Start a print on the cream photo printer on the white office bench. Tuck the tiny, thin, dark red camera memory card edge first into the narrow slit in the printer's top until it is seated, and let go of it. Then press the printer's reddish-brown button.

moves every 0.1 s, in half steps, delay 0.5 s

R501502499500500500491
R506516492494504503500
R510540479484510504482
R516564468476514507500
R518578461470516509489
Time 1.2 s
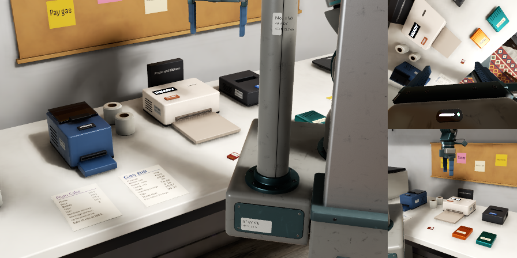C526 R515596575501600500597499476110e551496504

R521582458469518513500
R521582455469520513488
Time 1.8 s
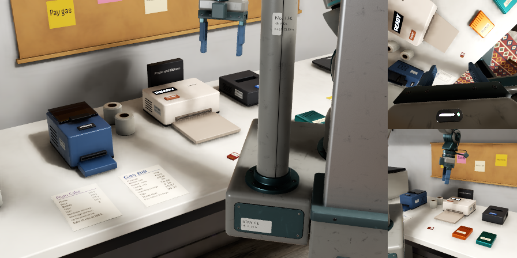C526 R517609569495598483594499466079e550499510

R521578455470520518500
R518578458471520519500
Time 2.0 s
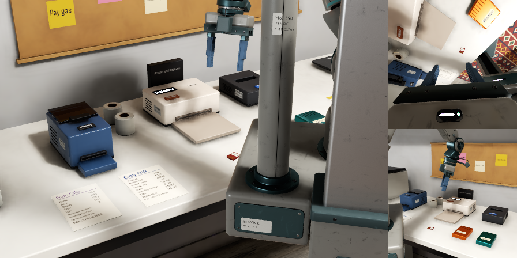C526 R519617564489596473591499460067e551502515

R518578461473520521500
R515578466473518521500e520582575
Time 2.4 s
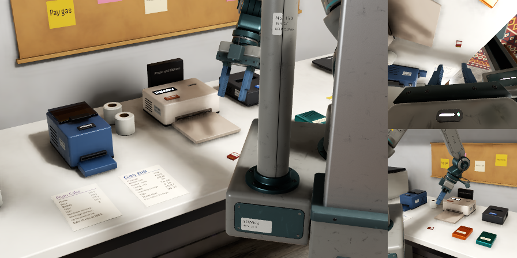C526 R523633555473586456585500447045e554510527

R503546494488510511500
R503530497
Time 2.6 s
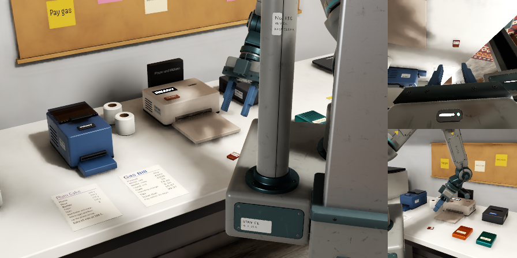C526 R524641551464579450581500442045e557516535

R501516499
hold
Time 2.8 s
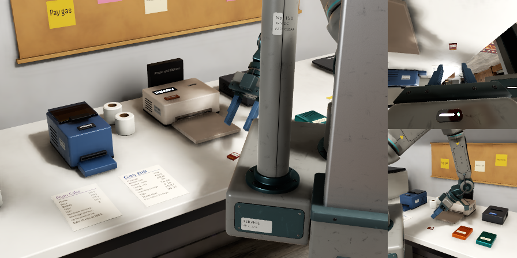C526 R525648547456571445577500437045e560523542

hold
hold
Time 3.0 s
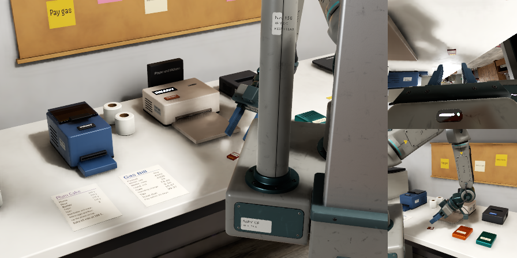C526 R525654546449565444574500433045e563531548

R501502499
hold
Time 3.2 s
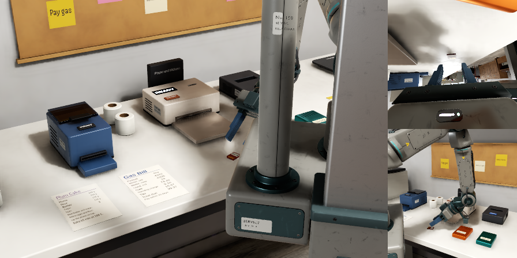C526 R525657546448564443574500432045e564535551

hold
hold
hold
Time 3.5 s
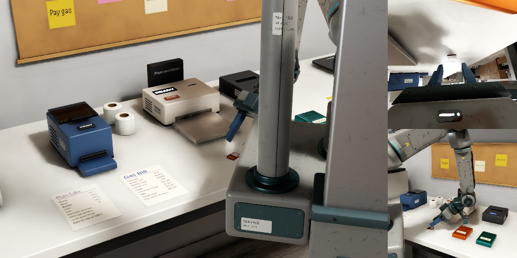C526 R525657546448564443574500432045e564535551

hold
R504502499
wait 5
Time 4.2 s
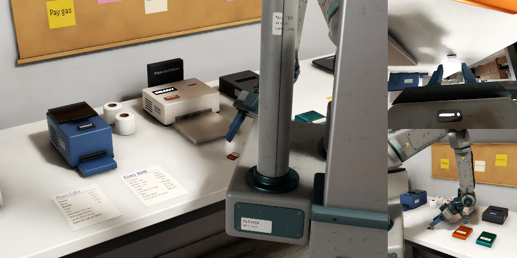C526 R525657546448564443574500432045e564535551

hold
R497514494
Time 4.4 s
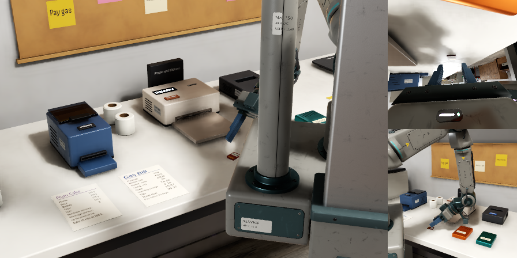C526 R525657546448564443574500432045e564536551

R495524491500500500495
R496528493
R500522497500500500492
R501518499
R501514499
R501508499
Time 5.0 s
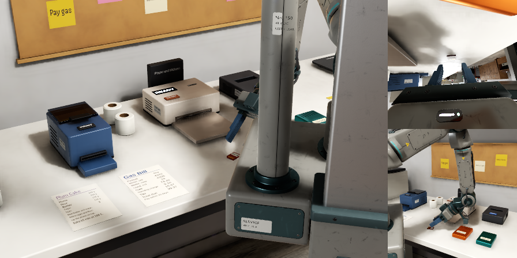C526 R525658546448564444574500432045e564536551

R501504499
R501504499501500501465
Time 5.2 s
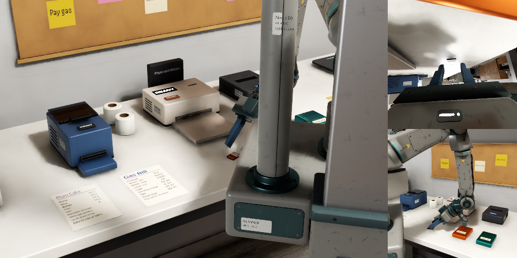C526 R524660545448564443574500432040e564538553

hold
hold
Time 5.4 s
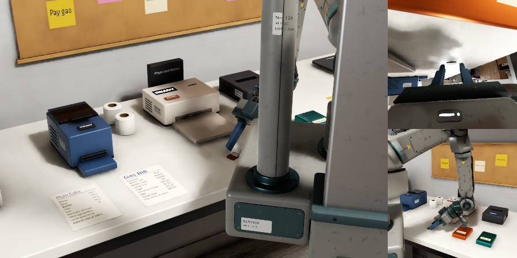C526 R524662545448564443574500433035e564540553

hold
hold
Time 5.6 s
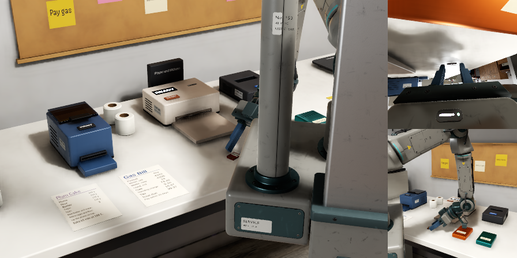C526 R524663545448564443574500432035e564541554

hold
R500488500503498497500
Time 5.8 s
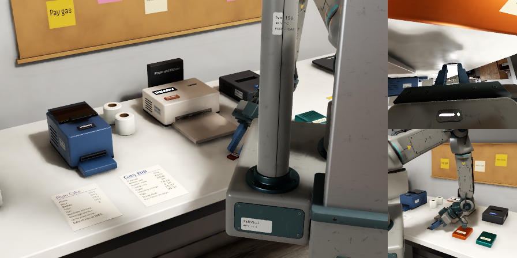C526 R525663545448564443574500433023e564541554

R501470501507494493500
R501452504514486489500
R504446507520478486500
R503446514524476482500
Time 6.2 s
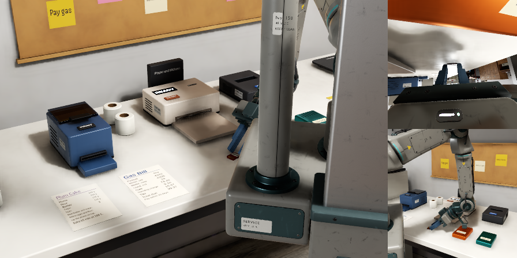C526 R525663545448564443574500433023e564541554

R500448520524476482500
R498450527526474484500
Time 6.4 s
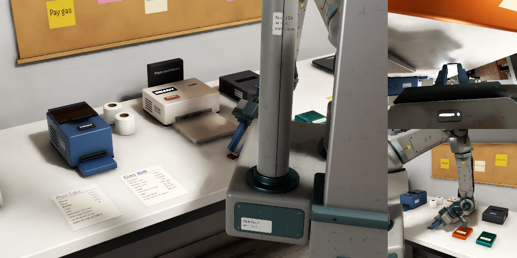C526 R524661546449565444574500433023e564540553

R496454534527474485500
R493458539529474486500
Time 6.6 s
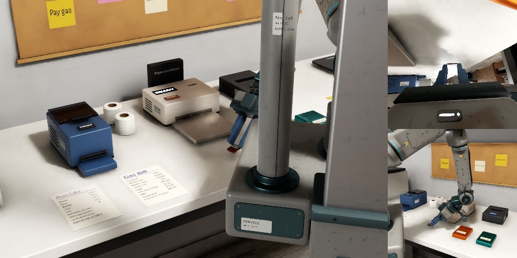C526 R524656546455570445578501437023e562534550

R492460544529476486500
R489464549529476489500
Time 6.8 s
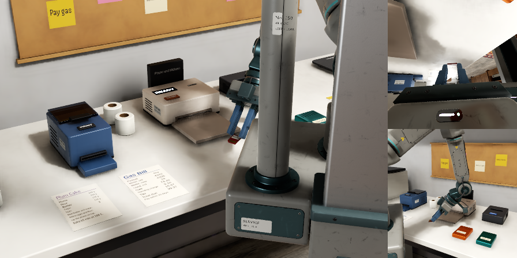C526 R525651548464577448583501444023e558526544

R487468553529476489500
R486474555530474491500
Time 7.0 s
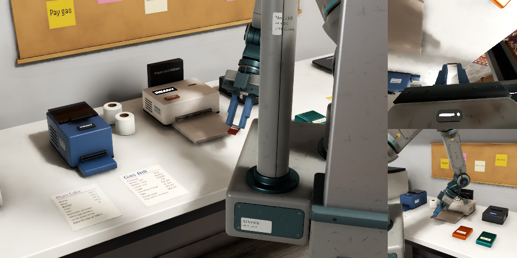C526 R524646551473584452588500452023e554520538

R483478558531474492500
R482482559530476494500
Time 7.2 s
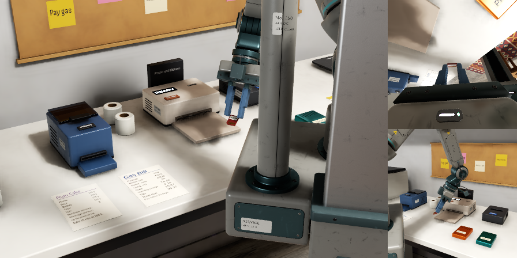C526 R523641555481589459592501460023e551516533

R482484562530476496500
R483488563531476498500
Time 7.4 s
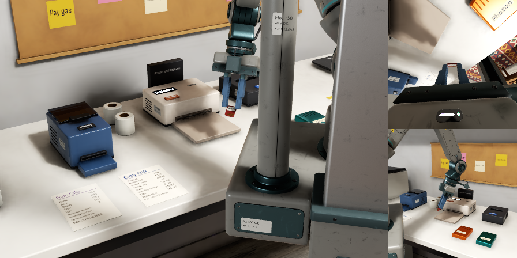C526 R522637560488593466595501468023e548513528

R480490563533474499500
R480494563533476499500
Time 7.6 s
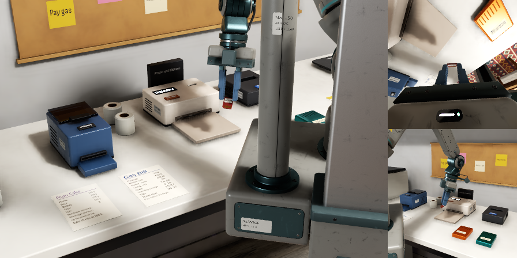C526 R521635566494597475597500477023e546511525

R479496565531476501500
R479496565531476501500
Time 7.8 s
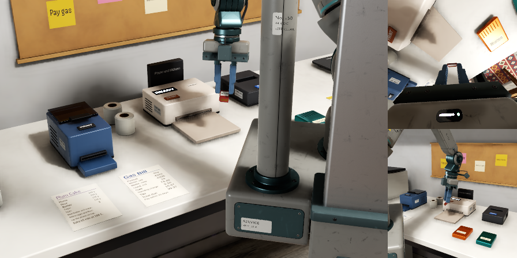C526 R519633572498599485599500485023e544511523

R479498565531474504500
R476498565532476505500
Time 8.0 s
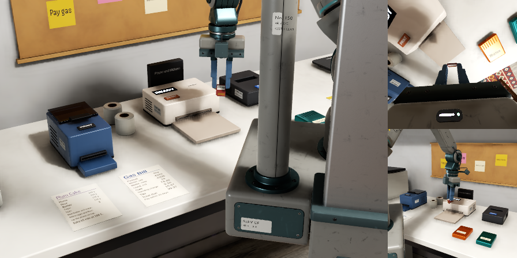C526 R517632579499600496600501494023e542510522

R477500563531476506500
R477502563531476509500
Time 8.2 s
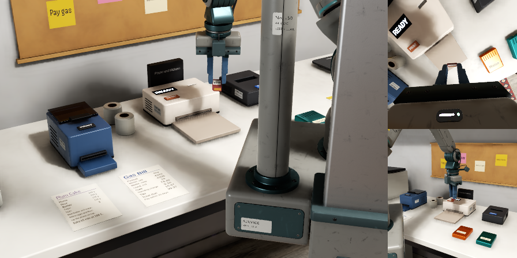C526 R514631586499600507600500503023e541511521

R476504565531476509500
R476506565529476511500
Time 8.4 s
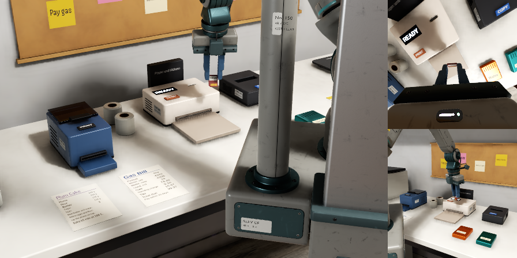C526 R512630592498599517599500511023e540511522

R475510560529474511500
R479516556528476512500
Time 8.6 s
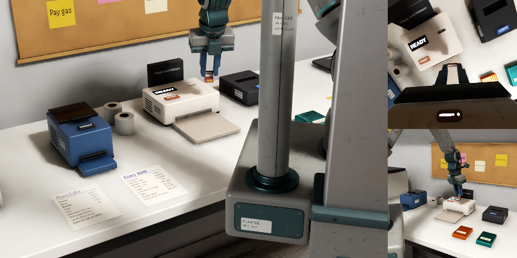C526 R509630599494596527598500520023e540512522

R482524548527478513500
R486528535520482512500
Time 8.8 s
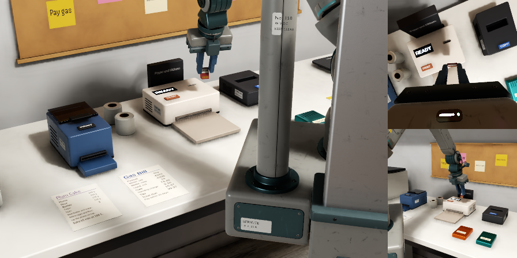C526 R507630605489593536596500529023e540513524

R493528518514488509500
R498524507508494506500
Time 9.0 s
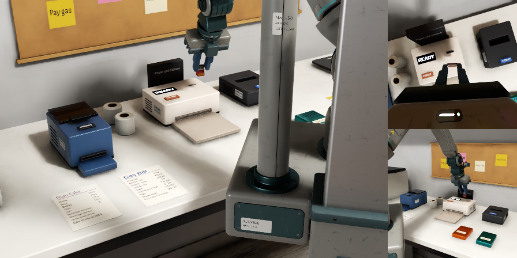C526 R504631612483588544593500537023e542515527

R501520501503498503500
R501514499
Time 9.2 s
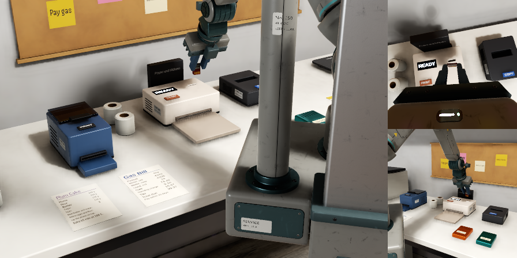C526 R501633618475583550590499545023e545518532

R504506499
hold
